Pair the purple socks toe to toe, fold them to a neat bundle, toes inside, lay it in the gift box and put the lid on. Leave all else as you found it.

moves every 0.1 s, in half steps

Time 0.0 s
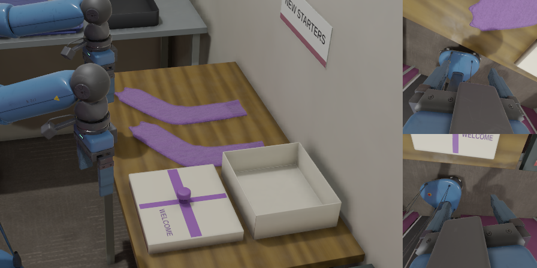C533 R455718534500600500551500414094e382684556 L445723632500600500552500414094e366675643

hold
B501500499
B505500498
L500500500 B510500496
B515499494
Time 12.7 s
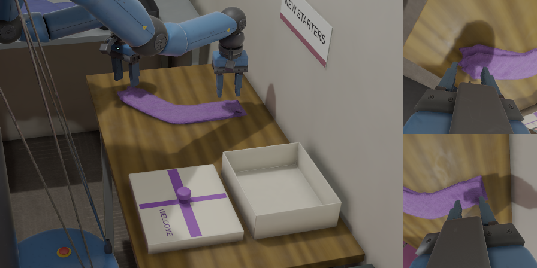C533 R531744676502600501599498510042e476674617 L456749694507600495576492436059e379693667

R486454495498524504500
R488464497498518504500
R494482500498510502500
R498494500
hold
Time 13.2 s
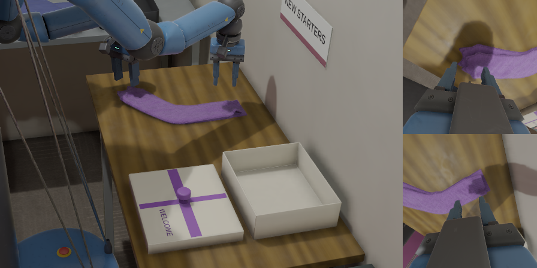C533 R529736675500600500600500496042e475675616 L456749694507600495576491435059e378693666

hold
L496516500500498502500
L492532499
L492538499
L492536499
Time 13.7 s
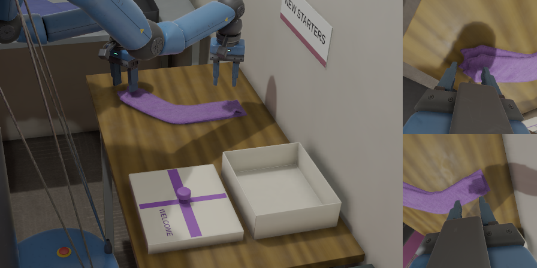C533 R529736675500600500600500496042e475675616 L455755694506600495576492436059e378693666

L496528500
L498520500
L500510500
L500508500500500500481
hold
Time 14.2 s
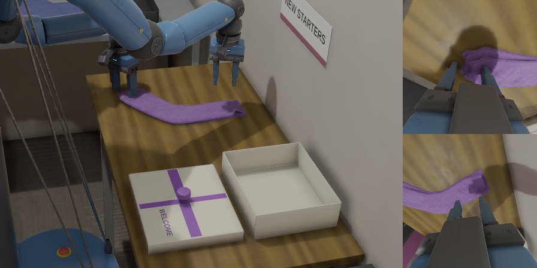C533 R528736675500600500600500496042e475675616 L455759694506600495576492436059e378693666

hold
hold
hold
hold
L500506498498500500480
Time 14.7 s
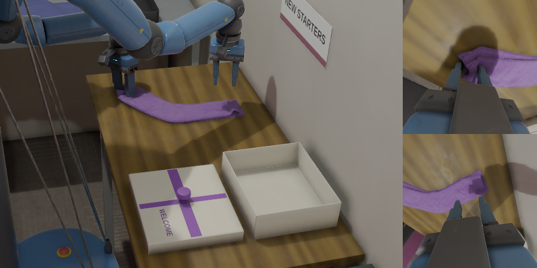C533 R528736675500600500600500496042e475675616 L455759694506600495576492436040e378693666

L507506492
L513506487500500500490
L515508485500500500490
L517508485500500500492
L517508485500500500495
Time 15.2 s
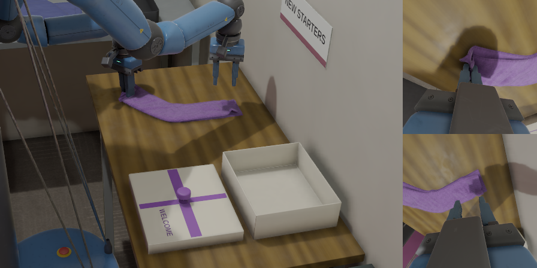C533 R528736675500600500600500496042e475675616 L458759692507600495576492436008e379693668

L515510485
L509510489
hold
L500510498498500502500
L500510498498500502490
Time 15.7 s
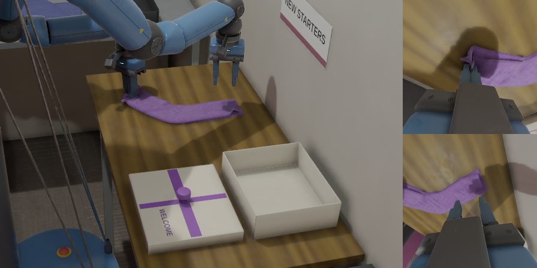C533 R528736675500600500600500496042e475675616 L460759690507600495576492436006e380694669

hold
hold
R507500482500512500504 L509490491502496502500
R512498465500524500510 L519470481504492504500
R513498457500530500500 L534454472504490506500
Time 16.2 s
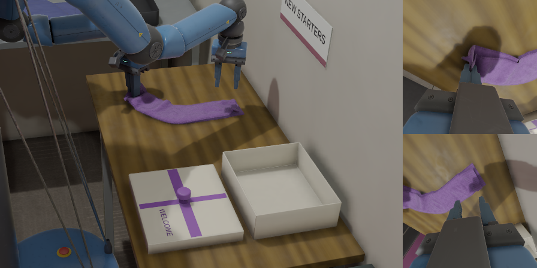C533 R530736670500600500599500484042e474677614 L463755687505600497579494439005e382694671

R511498455500532500515 L540448467503488508500
R511498453500532500500 L549450461505484508500
R511498453500532500505 L555460458505482510500
R513498455500534500500 L561476460507480514500
R513498455500534500506 L567494464509478517500
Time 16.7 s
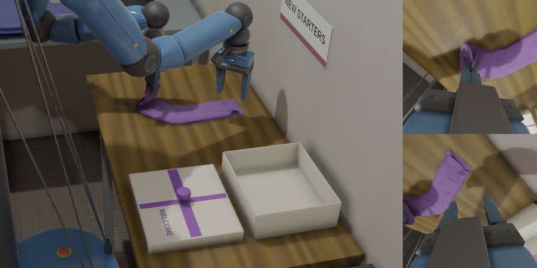C533 R534735657500600500589500454068e473681606 L478744677494600503588507453005e400696675

R513498453500532500500 L568512468509476519500
R513500453500532500505 L566526472509478521500
R513498455500532500500 L555530480507482516500
R511498455498532500505 L543532485505488512500
R511496455498532500500 L533534488503490510500
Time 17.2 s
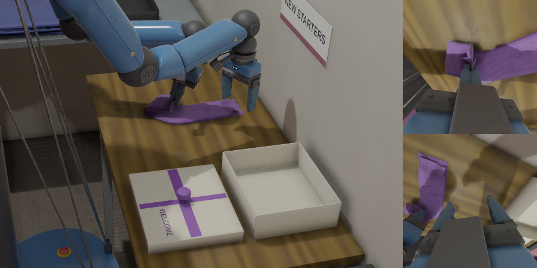C533 R537735644500600500570500429078e472684599 L494752670477597507592524469005e426692673

R511498455500532500506 L525530490503492508523
R513498455500532500500 L514518495502496506500
R513498453500532500505
R511496453500532500500
R511498455500532500505
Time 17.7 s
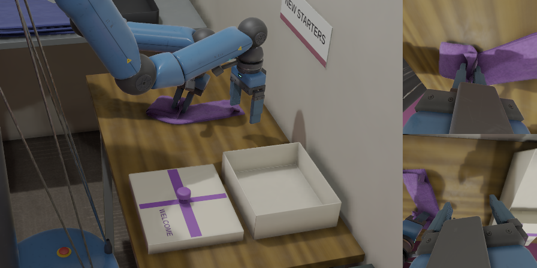C533 R541734631500600500545500411094e471686594 L496755669473596508592528472027e433689672

R511498459500530500500
R510498463498526500500
R507498478498516500500
R503498492500506500500
hold
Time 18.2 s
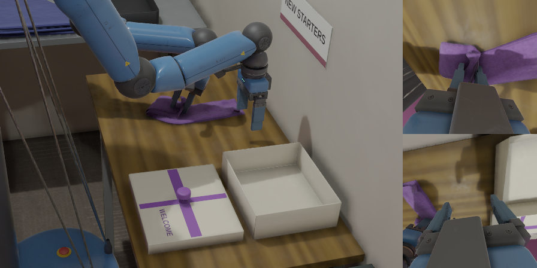C533 R543734625500600500530500405094e471687591 L496755670473596508592528472028e433689672

hold
L510498495497500488500
L523496491494500476500
L527496492492500471500
L527492492492500471500
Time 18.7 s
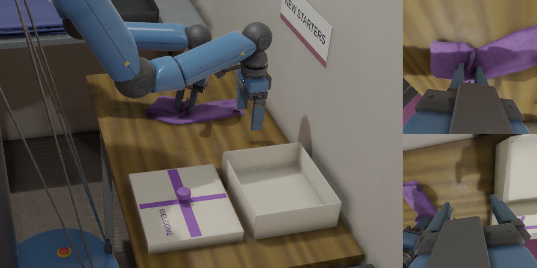C533 R543734625500600500530500405094e471687591 L501755668490599503595511471028e428691673

L520478493494500476500
L504464498495500482507
L471462510495504486500
L439470520495508484515
L418482525493510482500
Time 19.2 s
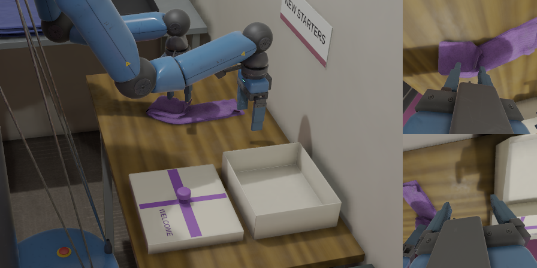C533 R543734625500600500530500405094e471687591 L494746670508600498594492467043e413695674

L416490527493510482504
L432496522495510486500
R500500500 L453498515497508490500
L476500506
L494502502498500500500
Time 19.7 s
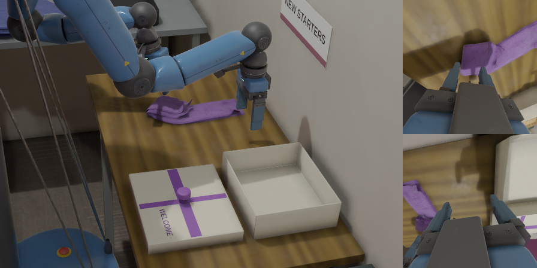C533 R543734625500600500530500405094e471687591 L481745674518598493590481462047e391696675

L500502500
L500500500500500500500
L498502500
L500518502
L500538504
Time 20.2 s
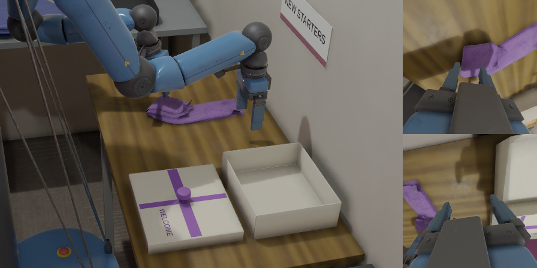C533 R543734625500600500530500405094e471687591 L481748674518598492590481462047e391696675

L502546506
L502546506
L500538502
L500524500
L498512500
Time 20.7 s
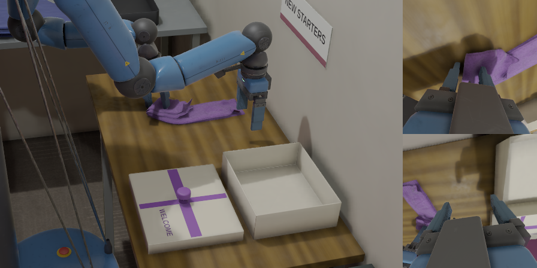C533 R543734625500600500530500405094e471687591 L481758675518598493590481462047e391696674

L500506500502500500485
hold
hold
hold
hold
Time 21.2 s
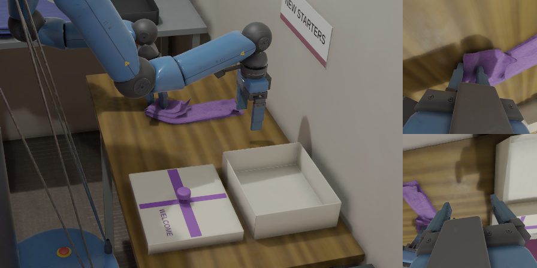C533 R543734625500600500530500405094e471687591 L481758675518598493590481462032e391696675

L498504500500500500497
hold
hold
L498504500500500500490
L504504498500500500490
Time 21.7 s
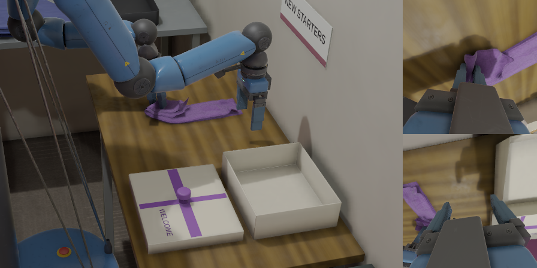C533 R543734625500600500530500405094e471687591 L482758675519598493590480462021e391696675

L510506495500500502490
L514506493500500502490
L514508493500500502494
L516510493500500502494
L514510495
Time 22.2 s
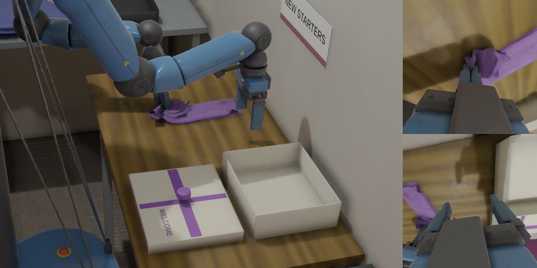C533 R542734625500600500530500405094e471687591 L485758673518598493590480462007e395696675

L508510497
hold
hold
hold
L512492499502494506500
L524472498505488512500
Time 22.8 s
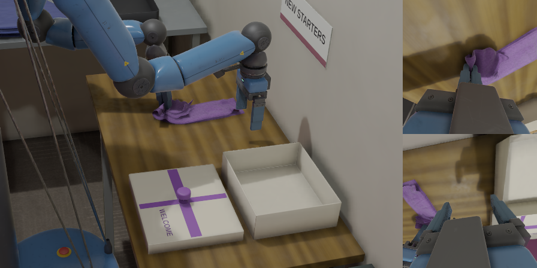C533 R542734625500600500530500405094e471687591 L488756673516599494592483464007e397696675

L534454496505484514500
L540444495505480514500
L548444495503474514500
L557448494501468512500
L563452494501466510500
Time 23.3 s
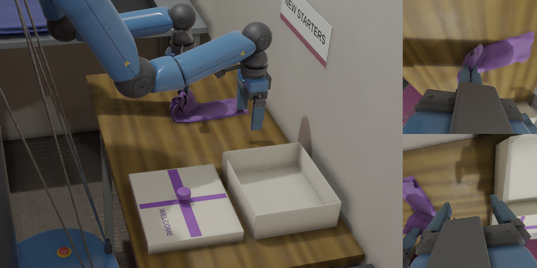C533 R543734625500600500530500405094e471687591 L501742672504600499599496487007e417694675

L564458496501468510500
L564470498501468510500
L562484502499466510500
L560500508499466510500
L557512514497466508500
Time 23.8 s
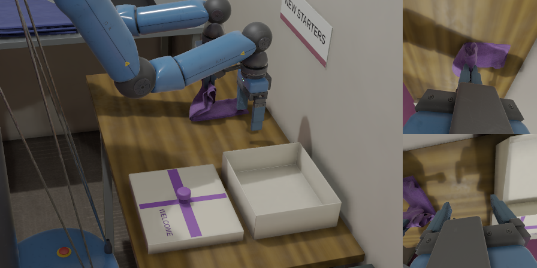C533 R543734625500600500530500405094e471687591 L518738673494600499598506519007e440686674

L557520516498466506500
L555524516498468506500
L551526513498470506500
L547530513498470502500
L543534513496474496500
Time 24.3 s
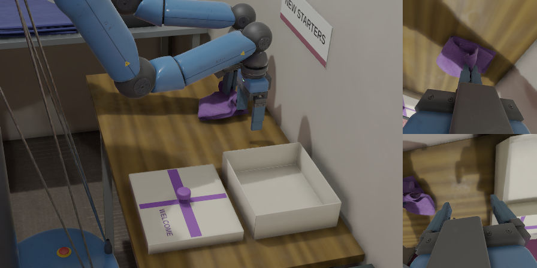C533 R543734625500600500530500405094e471687591 L533746677491599494587511547007e459674677

L537538512495480490500
L531538510497482488500
L525534510497484490521
L516520505
hold
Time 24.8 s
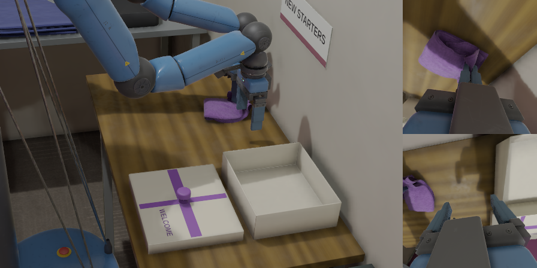C533 R543734625500600500530500405094e471687591 L540754679499599490582507557013e466666680

L500500498500500498500
hold
hold
hold
L500500500
hold
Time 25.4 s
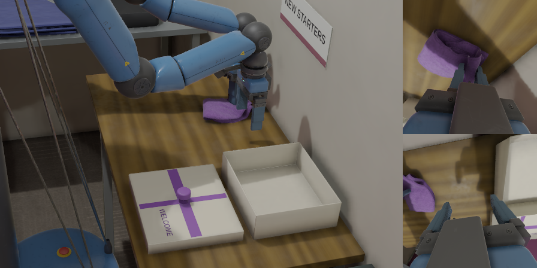C533 R543734625500600500530500405094e471687591 L540754679499599490582506557028e465667680

hold
hold
L510482505512500499500
L518466507520500499500
L502452504516500499500
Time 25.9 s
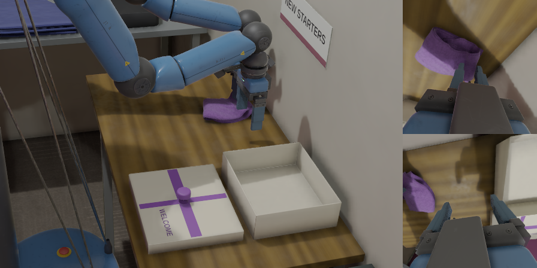C533 R543734625500600500530500405094e471687591 L542748680500600499582501558028e466666678

L480442503
L462448524500500500516
L454462561
R495500514 L450478585500500502530
R488502531 L452486593
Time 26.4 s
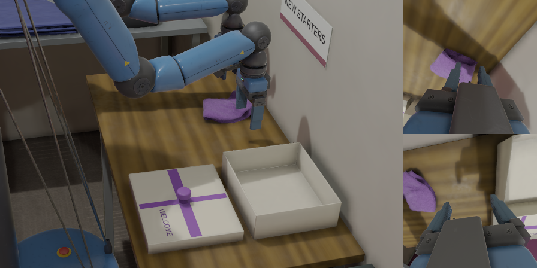C533 R542734627500600500530500405094e471687591 L531738693500600500582500558049e453678681

R480502553 L454488595500500500531
R473502572 L454488595
R468502584 L454488593500500502516
R466504588 L456488591
R466504588 L461490582500500500508
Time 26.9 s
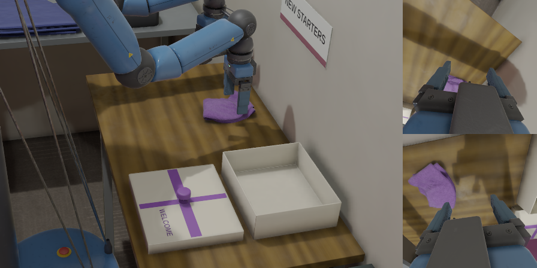C533 R535735646500600500530500405094e470685599 L520735717500600500582500558087e445682691

R468502588 L468492566
R468504588 L479494541
R468504586 L491496515
R471502574
R478500557
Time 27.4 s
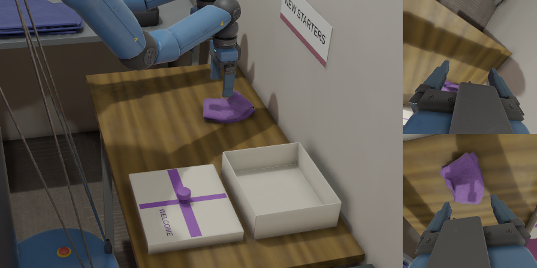C533 R525736671500600500530500405094e471680611 L515733727500600500582500558094e442683694

R488500535
R495500516
R498500502500498500500
hold
L500500500
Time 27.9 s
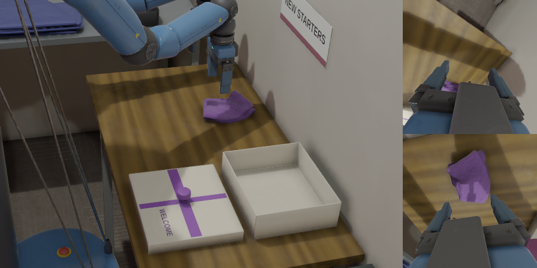C533 R524736674500600500531500405094e471678614 L515734727500600500582500558094e442683694

hold
hold
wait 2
R514516499
R530536500502498500500
R542554501502496500500
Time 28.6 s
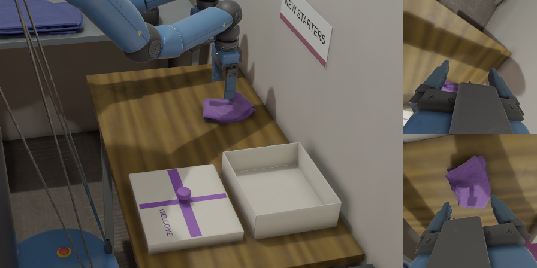C533 R529742674500600500532500405094e473677615 L515733727500600500582500558094e442683694

R546566503500494500500
R530570502
R510566501
R500552500
R500532500
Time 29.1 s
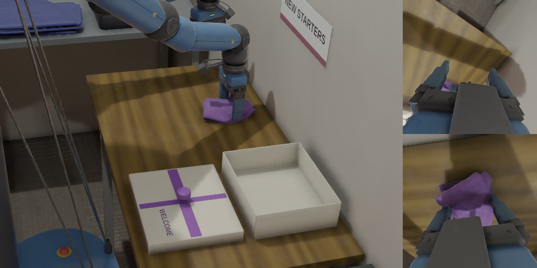C533 R534758674500600500534500406094e483665622 L515734727500600500582500558094e442683694

R500514500
R496512496500500500490
R498512496500500500490
R498512496498500502490
hold
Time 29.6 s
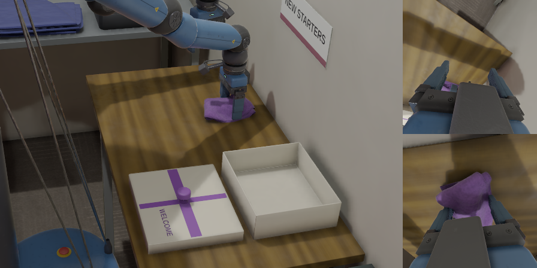C533 R534758675500600501534501406084e485662624 L515733726500600500582500558094e442683694

R496510496498500500490
R496510494498500500490
R494512494498500500490
R494512494498500500490
R495510492498500500490
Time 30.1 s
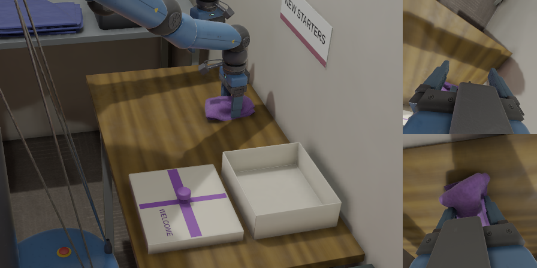C533 R534758675500600501534501406059e485662624 L515733727500600500582500558094e442683694

R495512492498500502490
R496512494498500502490
R496512494498500500490
R497510492498500500490
R495512492498500500490
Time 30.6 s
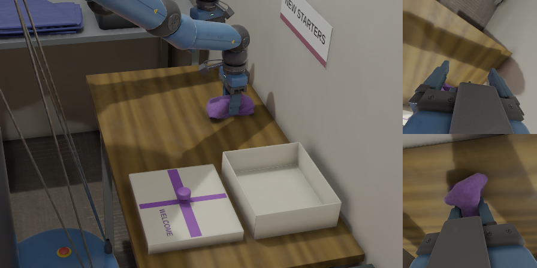C533 R534758675500600501534501406038e485663624 L515733727500600500582500558094e442683694

R496512494498500502490
R496512494498500502490
R497512492498500500490
R497510492498500500490
R495512492496500502490
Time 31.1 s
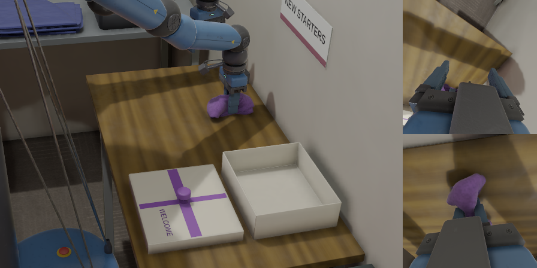C533 R534758675500600502534501406019e484663623 L515733727500600500582500558094e442683694

R495512492496500502490
R497512492498500500491
hold
hold
hold
hold
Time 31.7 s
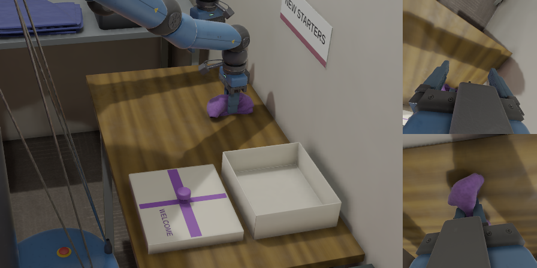C533 R534758675500600501534501406018e485662624 L515733727500600500582500558094e442683694

R497490490
R499464486498502502500
R503434484498502500500
R505412480498502500500
R504410466
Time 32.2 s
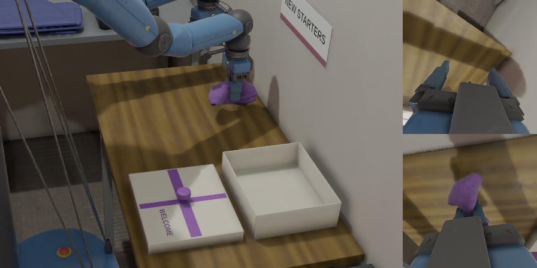C533 R535743671500600500533500406017e479673616 L515734727500600500582500558094e442683694

R507420450498502502500
R511448427
R514476411498502502500
R515492401498504500500
R513498399
